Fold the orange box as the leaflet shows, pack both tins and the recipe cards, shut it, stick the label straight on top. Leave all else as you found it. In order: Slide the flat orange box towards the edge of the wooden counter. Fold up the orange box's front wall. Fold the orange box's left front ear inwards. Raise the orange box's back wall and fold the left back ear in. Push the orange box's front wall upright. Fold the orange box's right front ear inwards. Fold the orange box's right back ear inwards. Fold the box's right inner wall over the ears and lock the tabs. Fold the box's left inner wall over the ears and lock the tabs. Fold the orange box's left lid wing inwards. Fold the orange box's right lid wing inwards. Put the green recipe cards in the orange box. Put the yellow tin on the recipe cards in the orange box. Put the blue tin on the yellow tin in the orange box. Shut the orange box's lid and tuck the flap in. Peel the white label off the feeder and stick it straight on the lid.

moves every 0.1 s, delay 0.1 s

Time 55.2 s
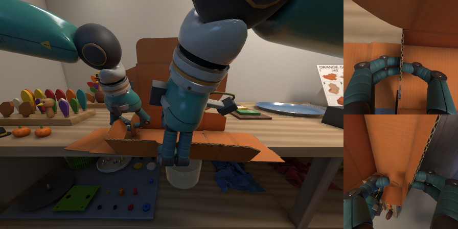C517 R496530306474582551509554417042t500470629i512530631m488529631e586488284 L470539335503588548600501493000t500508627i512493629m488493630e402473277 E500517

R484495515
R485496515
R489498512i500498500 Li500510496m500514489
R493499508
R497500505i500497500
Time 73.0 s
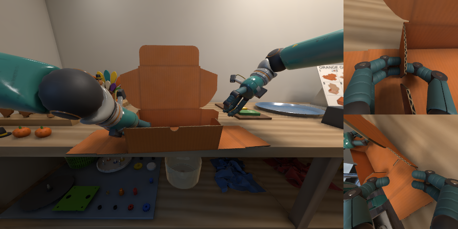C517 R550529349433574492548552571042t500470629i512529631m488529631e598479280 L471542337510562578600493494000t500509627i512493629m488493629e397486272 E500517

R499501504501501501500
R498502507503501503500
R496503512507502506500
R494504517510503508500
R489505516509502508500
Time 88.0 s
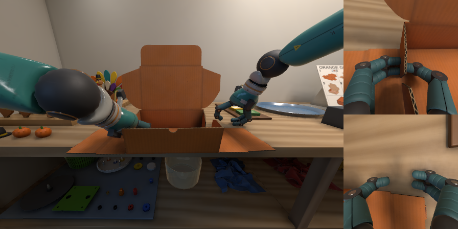C517 R558542361475588540597526503042t500470629i512529630m488529630e601458277 L472542337512562578599493490000t500509627i512493629m488493629e396485272 E500517

R501504491499501500500 L498513498
R501504489 L498513496
R501504488 L498513494501501500500
R501504487499502500500m500503502e503490496 L498512492
R501503487m500504502e502489496 L498512490500501500500
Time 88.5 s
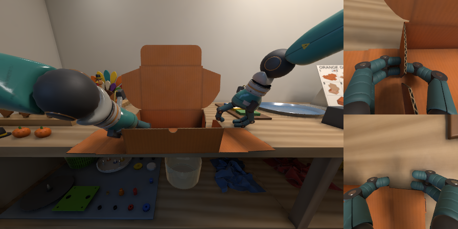C517 R558543356476588540597525503041t500470629i512529630m488527629e603453275 L472542336513561578599493489000t500509628i512493630m488493629e395485271 E500517

R501503488m500505503 L498512490
R501503491500501501500 L498512491501501500500
R502504494m500505503
R501504496m500506503
hold
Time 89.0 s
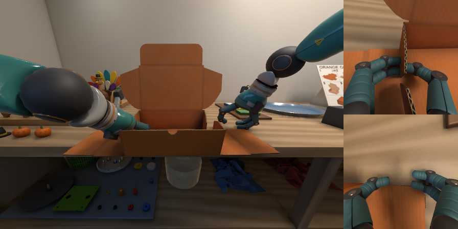C517 R559542352476588541597526502041t500470629i512529630m488527630e604451274 L472542334514561578599492488000t500509628i512493630m488493630e394485270 E500517

hold
R501505497m500506503
L498512496
R502505496m500507503 L498512497
R502504495 L498512498
R503500494 L498512499
R504495493498501501500
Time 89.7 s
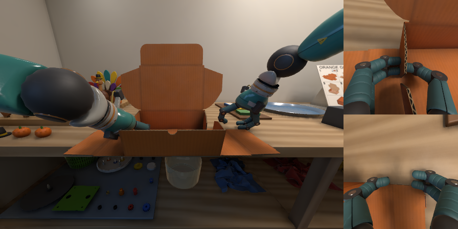C517 R559542351476588541597526502043t500470629i512529630m488530632e605450273 L472542334514562577599492488000t500509628i512494629m488493629e395485271 E500517

R506491488495499503500m500505501 L498512499
R507489480493497505500
R508493470490496506500m500499499
R509497463488495508500m500496498
R509500461487494509500m500495498
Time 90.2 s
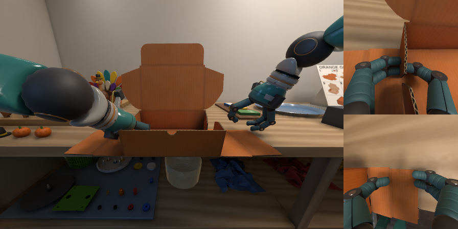C517 R563537337466590526594535502044t500470629i512529630m488533632e616451264 L472542334515562577599492487000t500509628i512494629m488493629e395485271 E500517

R510502460486493509500
R509502462487494509500e517506483
R508501465488495508500
R506501474491496505500
R504501483494497504500
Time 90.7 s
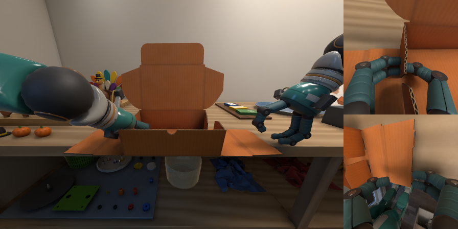C517 R567537317452587503588548502042t500470629i512529630m488530631e625453255 L472542334514562577599493487000t500509628i512494629m488493629e394485271 E500517

R502502492496498502500
hold
hold
R499506500
R499511498500501500500
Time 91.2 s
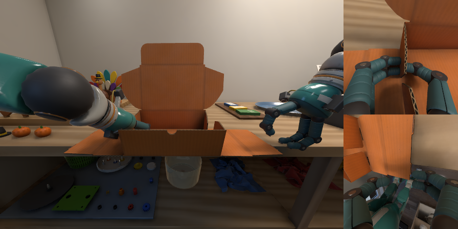C517 R568538314450587499587550502042t500470629i512529630m488530631e625454255 L472542334514562577599493487000t500509628i512494629m488493629e394485271 E500517

R497517497500502500500
R493520497
R487517498
R484508499
R484495500
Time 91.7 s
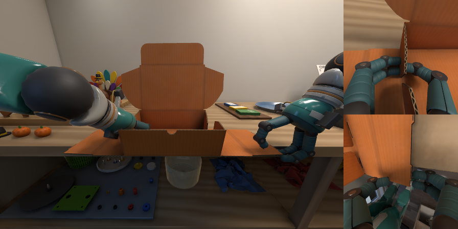C517 R563546313450587500587550501042t500470629i512529630m488530631e624457257 L472542334514562577599493487000t500509628i512494629m488493629e394485271 E500517

R486483501
R489473501e497484498
R491467501
R489465501
R485467500i500499500
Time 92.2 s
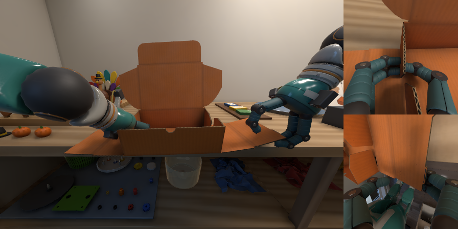C517 R556531313450587500587550500043t500470629i512530630m488530631e623450256 L472542334515562577599492488000t500509627i512493629m488494629e394485271 E500517

R481469501499501502500
R478471502499502505500m500499500
R476473505499504509500
R476476507499508512500e499496499
R476481510497514515500
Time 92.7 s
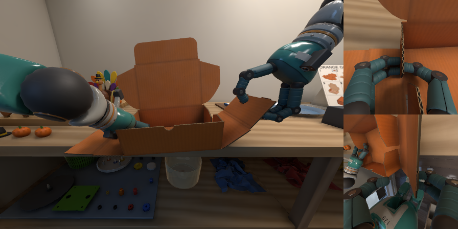C517 R544515314440580503579560494043t500470629i512529631m488530631e622446255 L472542334515562577599492488000t500509627i512493629m488494629e394485270 E500517

R476485511495519517500
R478492510491521517500m500498499
R479495509488523516500
R480499508486524513500
R483503506485523511500m500498500
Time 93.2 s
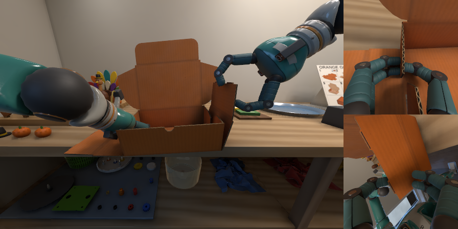C517 R532510319424562520548574454042t500470629i512529631m488529630e623448256 L472542334515562577599492488000t500509627i512493629m488494629e394485270 E500517

R485505504483523508500
R488508504480523504500
R487510505479523501500t500501499i500499500m500497502
R487511505477523499500t500507497i500495498m500492502e467466515
R487511506476523496500t500513495i500491497m500487503
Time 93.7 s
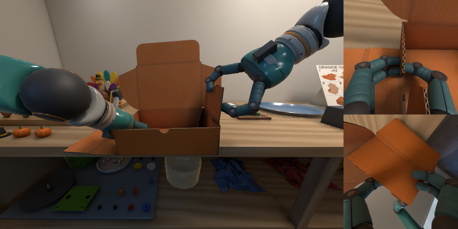C517 R527514319431568525522553418050t500466632i512528630m488539625e614437260 L470542335516562577599492486000t500509627i512493630m488493630e393484270 E500517

R489510508476524493500t500515494i500490497m500483503
R489511510475526492500i500494498
R488514510474527492500t500511494i500498499
R487513510477526495500t500510496i500502501
R487510510482524499500t500507498i500504502m500480501e472497513
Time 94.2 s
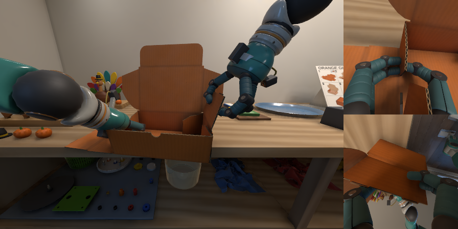C517 R527518319453587512515521403044t500471629i512520627m488545629e591422266 L468542336520561576598490482000t500510629i512494629m488493630e390483268 E500517

R489509510487524502500t500504499i500505502m500480500e486502509
Rt500503500i500505501m500480500e491503507
Rt500502500i500504501m500481500 Lt500491494m500508496
Ri500503501
R491508509493523506500t500501500i500503501
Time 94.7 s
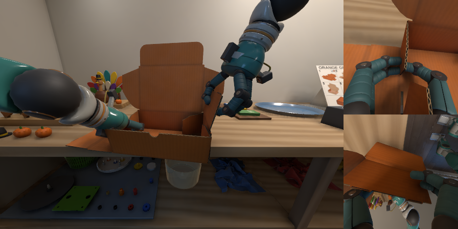C517 R526518319456589508515517403048t500470629i512526630m488546630e590422267 L468542336520562576598490482000t500510629i512495629m488493630e390483268 E500517

R492508509495521506500
R492508509498517505500i500501500
R494507508502510504500e501502501
R496506507507502503500e505502499
R497504504510496502500m500483500e505501498
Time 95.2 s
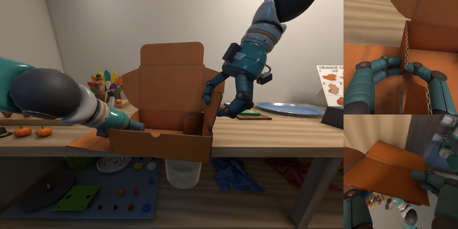C517 R526518319454588512522524405049t500470629i512527630m488544630e594424266 L470542335521562576598490481000t500510629i512494629m488493630e391483268 E500517

R499501501512491501500
R500499500514487500500t500501500i500501500
R502498500515485499500i500498500
R503498499515483499500i500497500
R503499499515481498500i500501500m500495500
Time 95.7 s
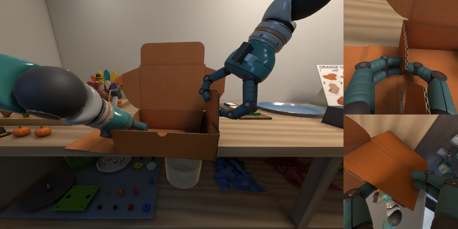C517 R527517319450585519548546425041t500470629i512526630m488531630e600426264 L471542334517562576598491485000t500510629i512494629m488493629e393484269 E500517

R504499499515480498500t500499500m500498500
R505499499514481498500
R504500499510486498500
R502501500
R501503501501499500500
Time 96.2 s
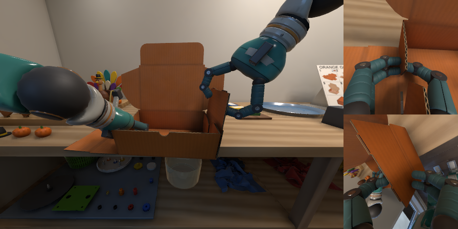C517 R529516318447582522568556453042t500469629i512528630m488529631e606429261 L471542334516562577599492486000t500510629i512493629m488493629e393484270 E500517

hold
hold
R501501501500500500500 L500500501500500500500
hold
L501501501
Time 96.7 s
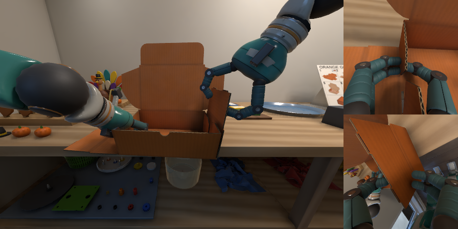C517 R529516318447582523568557453042t500469629i512528630m488529631e606429261 L471541334517563576599491486000t500509629i512494629m488493630e393483269 E500517

hold
R499501500
hold
R501502500501497500500
R502502499503493499500
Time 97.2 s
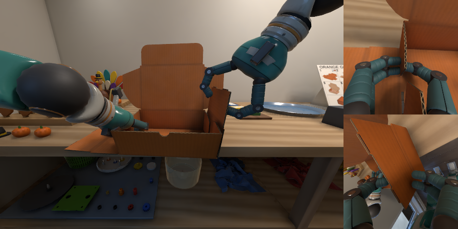C517 R529515318447582523569557455042t500469629i512528630m488529631e607429261 L471541334516562576599492486000t500509629i512494629m488493630e393483270 E500517

R502502499504493499500
R500501500503496500500
hold
hold
hold
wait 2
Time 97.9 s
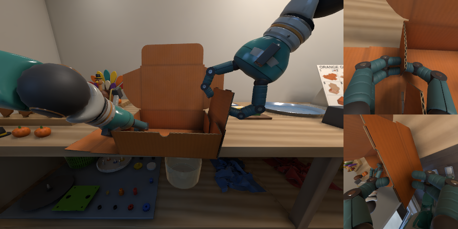C517 R529515318446581522572558462042t500469629i512528630m488529631e608431260 L471541334516562576599492486000t500509629i512494629m488493630e393483270 E500517

R500501499m500499500
hold
R500501500
hold
Li500507496m500508496
L500504500t500487491i500510494m500511494
Lt500486491i500511494
L500506500t500486490m500512493
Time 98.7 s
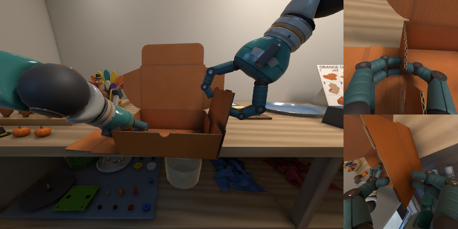C517 R529516317446581522572558462042t500469629i512528630m488529631e608431260 L471541335516563576599492486000t500509629i512494629m488493630e393483270 E500517

R499500502500500501500 L500508500
R497497504500500505500 L500510501
R495494506500500509500 L500512501
R494492508499502512500 L499512501i500510495
R491491510497505515500 L499513501
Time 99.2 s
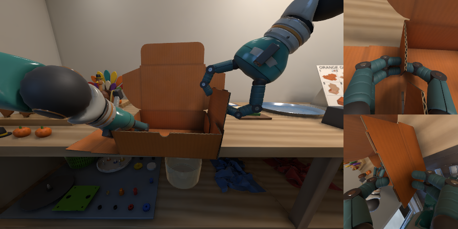C517 R527514319439576523566565462042t500469629i512528630m488529631e613437261 L471542335516563576599491486000t500509629i512494629m488493630e393484270 E500517

R490493510495509515500
R490496508493512514500
R490498505493512512500m500498500
R492499504495509508500
R496500503497505504500
